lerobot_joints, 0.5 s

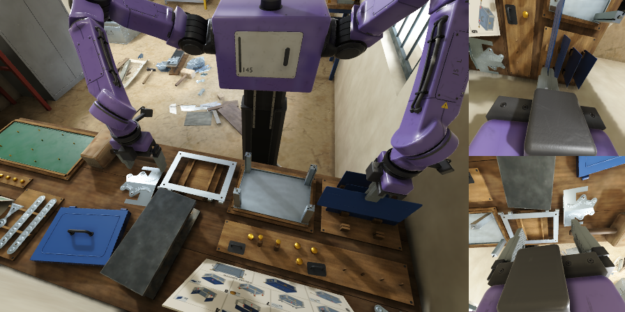R joints 148 52 20 110 -43 -75 53, 467 -331 241, 0 0 -100, 0 -100 0, 94. L joints 148 17 3 104 -9 -53 -74, 499 300 242, 0 0 -100, -99 12 0, 1. Torso joints 817. Base. Camera 815 9 765, -61 -12 -78, -14 99 -4
{"right_j1.pos": 147.5, "right_j2.pos": 52.1, "right_j3.pos": 19.9, "right_j4.pos": 110.5, "right_j5.pos": -43.3, "right_j6.pos": -75.3, "right_j7.pos": 52.8, "right_grip.pos": 100, "left_j1.pos": 148.2, "left_j2.pos": 16.9, "left_j3.pos": 2.6, "left_j4.pos": 104.2, "left_j5.pos": -8.7, "left_j6.pos": -53.0, "left_j7.pos": -73.6, "left_grip.pos": 1, "t1.pos": 816.7, "forward.pos": 0.0, "left.pos": 0.0, "turn_left.pos": 0.0}

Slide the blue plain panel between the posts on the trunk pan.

{"right_j1.pos": 147.6, "right_j2.pos": 52.1, "right_j3.pos": 19.9, "right_j4.pos": 110.5, "right_j5.pos": -43.3, "right_j6.pos": -75.3, "right_j7.pos": 52.8, "right_grip.pos": 100, "left_j1.pos": 154.9, "left_j2.pos": 3.3, "left_j3.pos": 17.1, "left_j4.pos": 103.9, "left_j5.pos": 4.6, "left_j6.pos": -62.9, "left_j7.pos": -58.7, "left_grip.pos": 0, "t1.pos": 816.6, "forward.pos": 0.1, "left.pos": 0.0, "turn_left.pos": 0.0}
